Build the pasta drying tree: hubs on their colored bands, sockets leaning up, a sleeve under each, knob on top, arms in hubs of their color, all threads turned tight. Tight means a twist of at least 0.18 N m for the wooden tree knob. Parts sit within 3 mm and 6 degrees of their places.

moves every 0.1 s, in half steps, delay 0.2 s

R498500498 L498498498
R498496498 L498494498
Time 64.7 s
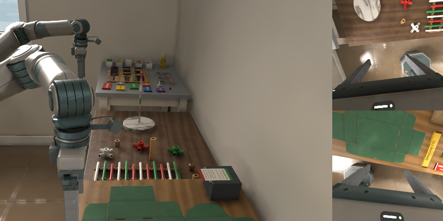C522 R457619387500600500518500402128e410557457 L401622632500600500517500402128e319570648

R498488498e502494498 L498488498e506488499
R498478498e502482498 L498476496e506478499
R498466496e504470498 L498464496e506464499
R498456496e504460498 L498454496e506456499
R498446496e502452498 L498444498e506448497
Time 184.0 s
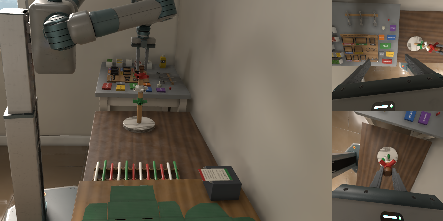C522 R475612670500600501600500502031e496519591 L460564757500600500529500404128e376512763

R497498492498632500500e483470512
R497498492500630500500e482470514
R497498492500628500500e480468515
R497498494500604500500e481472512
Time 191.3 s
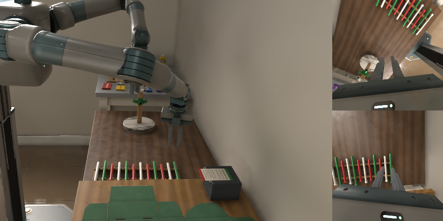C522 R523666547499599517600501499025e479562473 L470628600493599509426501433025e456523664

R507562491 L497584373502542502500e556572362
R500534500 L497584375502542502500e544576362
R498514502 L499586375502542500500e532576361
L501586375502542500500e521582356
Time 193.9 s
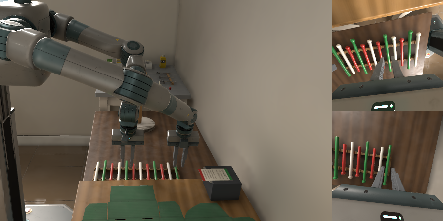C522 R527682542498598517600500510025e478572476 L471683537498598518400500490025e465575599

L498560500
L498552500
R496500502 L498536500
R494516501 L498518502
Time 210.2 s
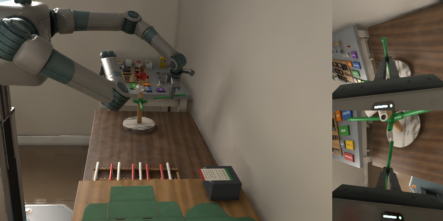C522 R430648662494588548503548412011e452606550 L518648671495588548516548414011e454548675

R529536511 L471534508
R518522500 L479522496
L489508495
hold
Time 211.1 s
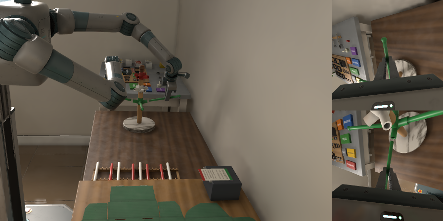C522 R436655667495587549500549413011e450608551 L513655676494587549519549415011e452552678

hold
R498496496
hold
hold
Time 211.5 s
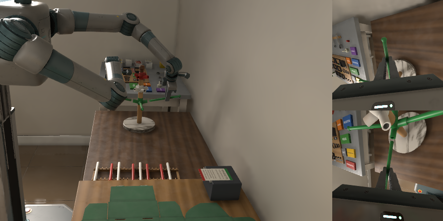C522 R436655667495587549500549413011e451608550 L513655675494587549519549415011e452552678

R502498498 L494498499500500502500
R506500497 L492498499
R510500497 L488498497
R512500499 L485498496
R512500499 L483500496
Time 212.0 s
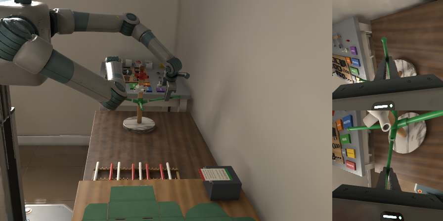C522 R438655667495587549500549413011e451608550 L512655675493587549519549415011e452552678

R514500500 L481500496
R520502500 L477502497
R526504501 L471502495
R532506502 L463504494
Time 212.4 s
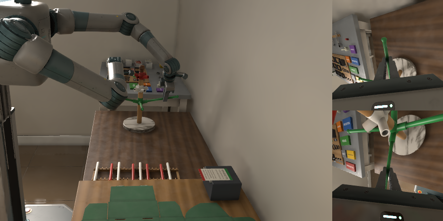C522 R440655667495587549500549413011e451607550 L509655675494587549519549415011e451551680

R536506502 L461506495e484518520
R532506500 L467506496
R522504499 L476504499
R514502498
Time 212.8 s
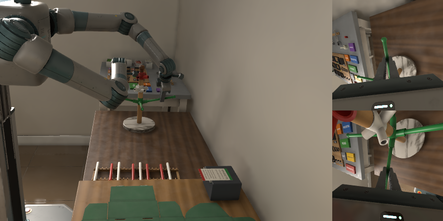C522 R445656668494587549500549413011e452606550 L504656674495587549519549415011e448553684

R512502499
L488502497
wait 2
R505488489500502496517 L495488493499498506517
R497472478 L502474484
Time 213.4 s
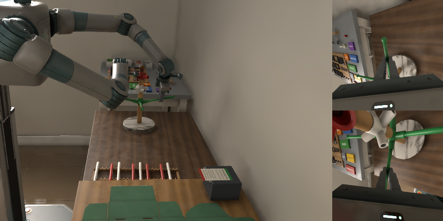C522 R445656668494587549500549413011e452606550 L504656674495587549520549415011e448553684

R489454457e527490471 L512456464500500504500
R474450437500498498500e531494456 L520448445
R480468416498492498500e535500439 L512462430500504500500
R484492399496486497500e533506425 L502486415496508500500
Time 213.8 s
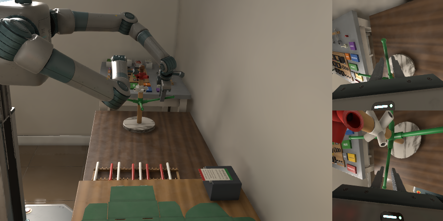C522 R444650662496587549500549413028e456605545 L506650669493587549519549415028e450550681

R489514378491470493500e539500409 L491508394492522503500
R489524358486454488497 L487518377488536503497
R491530344484442484500 L481524361485548506500
R490532338483436480500 L478526352483556508500e523514459
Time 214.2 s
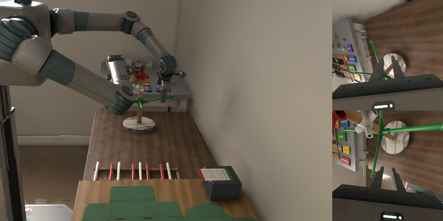C522 R442651641493589544517545412028e463606529 L506650651498589546507546411025e454550675

R492532338485434480500 L478526350483560510500e528514448
R494530337487434477500 L478526350483562512500e529518442
R494530337491436477500 L478526350484562514500e529522438
R495530339493436475500 L478526350484560514500e530524430
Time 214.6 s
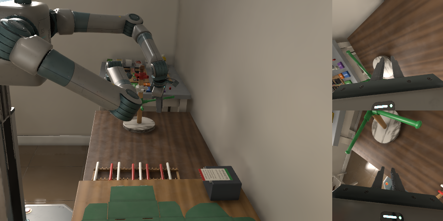C522 R441657612490594533556533424025e470602508 L502655624508593535471536411025e459552666

R495530339495436474500 L476526350486560516500e531526420
R495530341499436476500 L474526350488560518500e528526416
R495530343501438476500 L474526352490560519500e527528406
R495530345503438477500 L472526352492560519500
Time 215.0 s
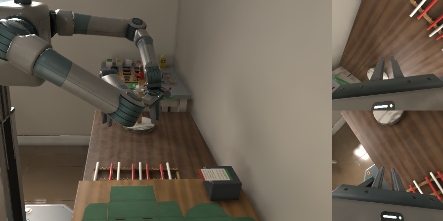C522 R440662583494596528586519452025e471596484 L498660597509597524436524427025e465556652

R496528347507440477500e464454339 L472524352494560519500
R494526350510442479500 L470524355494560519500
R492526364510450483500 L471524356496558521500
R494528382508460487500 L473524362498556518500
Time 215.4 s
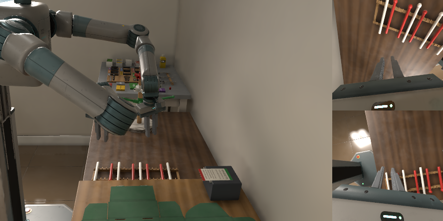C522 R440668555497595531599507489025e465589455 L493666569504598517411512456025e468562632

R495544410505474491500 L475526376500546514500e495536374
R496560436502486496500 L479530396501534510500
R496562466500494498500 L485544423501522506500
R499552488 L488560447500512504500
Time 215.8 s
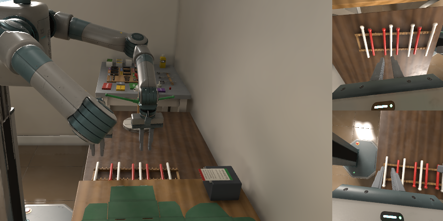C522 R439675536497594534600500508025e453585435 L488671546499598517401502485025e468569609

R498530498 L493560473
R498512502 L497546488
L498526500
L498510502
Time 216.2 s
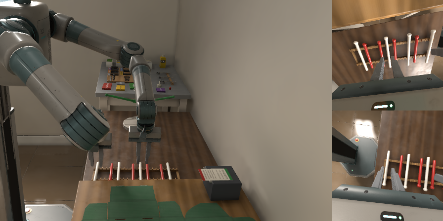C522 R439683534497594534600500509025e451588434 L487681538497598518400499490025e464577600

hold
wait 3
R498498502
R498500504 L497498504
hold
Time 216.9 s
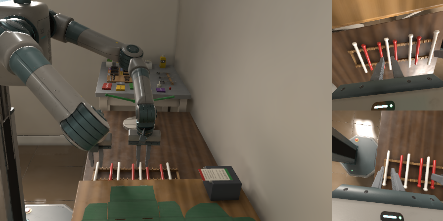C522 R439682535497594534600500509025e451588434 L487683538498598518400500490025e464578600

L498498504
hold
hold
hold
R494514501 L494516501
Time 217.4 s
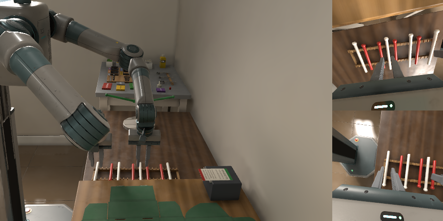C522 R439683535497594534600500509025e451588434 L487683539498598518400500490025e464578600

R492534499 L492534499498502500500
R492552499 L492554497e485534480
R494560499 L494558497e483538476
R496550498 L496550498500500498500
R496536500 L496536500
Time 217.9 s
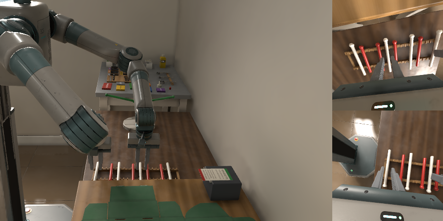C522 R438689535497594534600500509025e450593435 L486690538498599517400499491025e462584598

R498518500 L498518500
R498506502500500500475 L498506502500500500475
hold
hold
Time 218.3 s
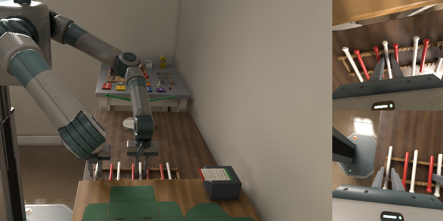C522 R438696534497594534600500509025e449595436 L486696538498599517400500491020e460587596

hold
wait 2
R498496500 L498494502
R498482500 L498478502
R498460504e513474494 L498458502
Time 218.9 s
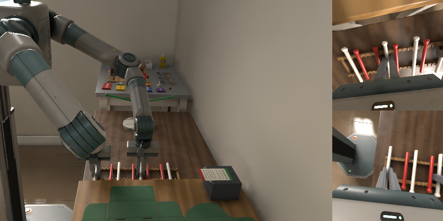C522 R438696534497594534600500509011e449595436 L486696538498598517400499491011e460587596

R498436514 L502436514
R497422529 L506424530
R497422555498504502500 L513428557500496500500e526446561
R499430579497510504500 L518440582498488500500e524450582
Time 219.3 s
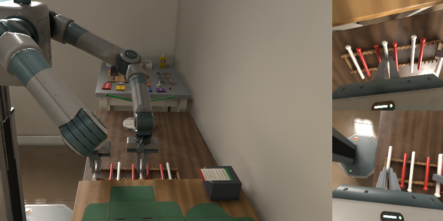C522 R438688535497594534600500509011e452591436 L486688539498599517400500491011e464580601

R499434605495520511500 L525448610498474500500e519454605
R501434623494530515500 L530450627496462500500e511462624
R498430633492538519500 L533446637496448498500e502462635
R498430635492540519500 L533446641496440498500e492464638
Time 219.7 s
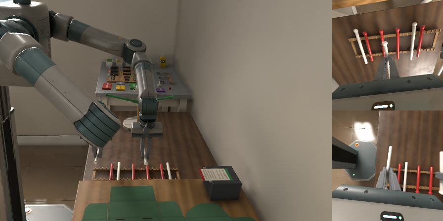C522 R438675550496594533600504500011e462592452 L490677555497599516402500480011e468571620

R498428635494542521500 L533444641496436498500e484462635
R496428637499542522500 L533446639496436498500e477462628
R496428637501544522500 L535446639496436497500e470466622
R498428637503544522500 L535446639496436497500e464468617
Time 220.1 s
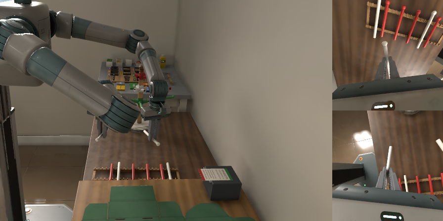C522 R439662575491595530595517474011e472593478 L497668581493599511416500446011e466564646

R498426637503544522500 L535446639496436497500e461470608
R499426639505544522500 L535446639498436496500e457470598
R499426639507544521500 L537446639498436496500e454472590
R501428639509544521500 L537446639499436494500e454472582
